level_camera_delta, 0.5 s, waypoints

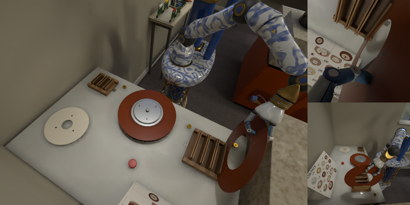R 429 522 227, -30 88 -36, 86 9 -51, 56, tips 0 13 127, 39 28 147, -39 28 147. Base. Camera 810, 7 82 56, 100 -8 0

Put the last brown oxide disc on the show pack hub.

R499486500500500500503t500514485i499493500m501493500 B500500500
